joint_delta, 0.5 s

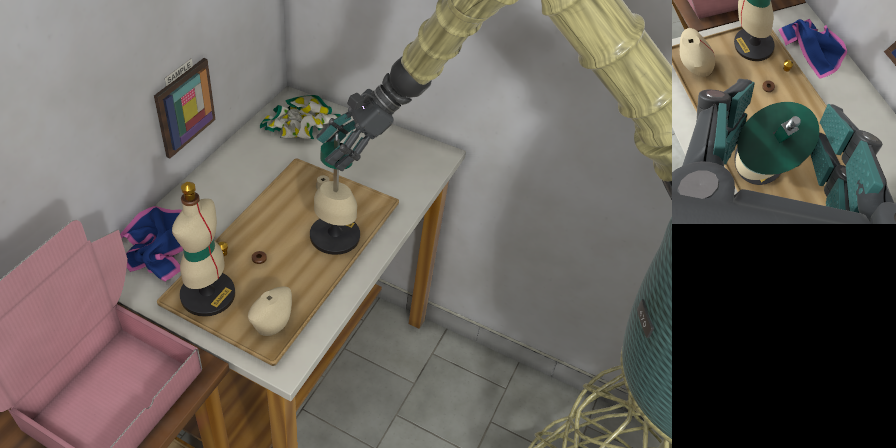R joints 139 3 -37 117 106 -51 46, 727 -476 284, 68 20 -71, 29 -96 0, 65. Torso joints 714. Base. Camera 695 712 1276, 1 -70 -72, -100 -3 1

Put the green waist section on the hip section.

R426529527492583487412482 B500500500
